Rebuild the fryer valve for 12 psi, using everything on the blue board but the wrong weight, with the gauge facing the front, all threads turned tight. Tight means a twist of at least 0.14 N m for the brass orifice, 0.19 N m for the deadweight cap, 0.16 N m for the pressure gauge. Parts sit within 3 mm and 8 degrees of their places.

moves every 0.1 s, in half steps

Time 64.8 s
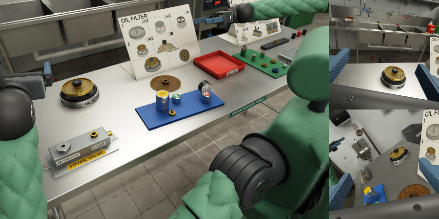C538 R537593519406507468471531591110e713571517 L409575387467507594594509533110e445677271

R504498499 L504496499
B499497501
B498491504
B497481508
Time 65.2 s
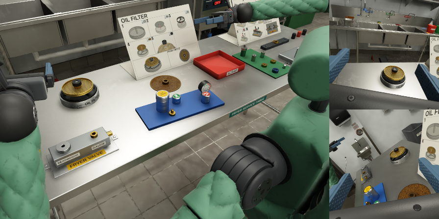C538 R538593519406507467471531590110e714571518 L410575386466507594594509533110e447677271

B495471513
B493463517
B491455520
R501496497 L501498497 B490447523
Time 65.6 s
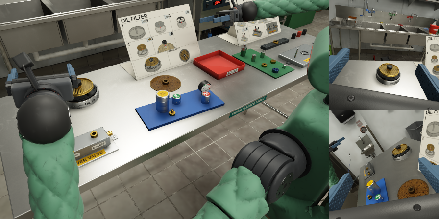C538 R547593523408507462466531589110e721571529 L426575383461507592592509538110e465677270

B490441526
B489435528
B488431530
B487429531
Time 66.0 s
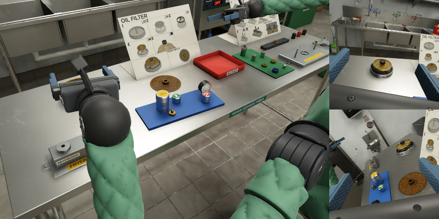C538 R559593529411507454459531586110e732571549 L450575380453507588588509546110e497677271

B488431530
B488431530
B488432530
B489436528
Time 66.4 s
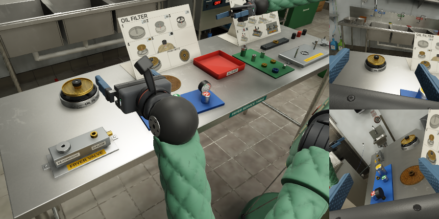C538 R570593537416507447451531582110e741570572 L475575379446507584584509554110e533677274

B489441525
B490448523
B492456520
B494463516
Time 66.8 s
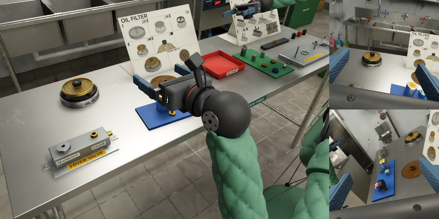C538 R579593543419507442446531578110e747570591 L494575380441507580580509559110e560677279

B495472512
B496482508
B498492504
hold
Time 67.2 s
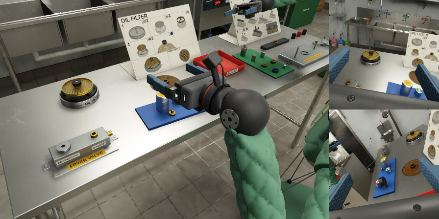C538 R582593546420507440445531577110e749570598 L500575380439507579579509560110e570677281

hold
hold
hold
hold
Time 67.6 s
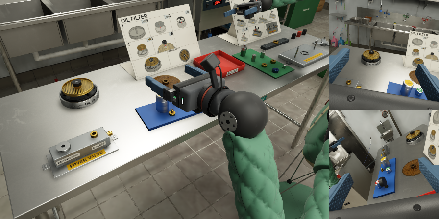C538 R581593545420507440445531577110e749570598 L500575380439507579579509560110e570677281

L506502508498498497500
L504512517492498491500
L503522529485496486500
L504528538479494483500
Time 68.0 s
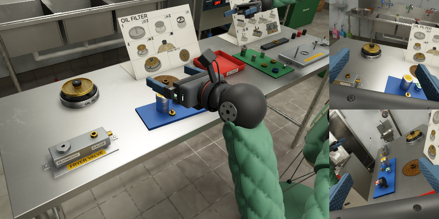C538 R581593545420507440445531577110e749570598 L500579384438517577578507562110e569673280

L506534544473492482500
L509538548470492482500
L507538546469490483500
L506538547468490481460
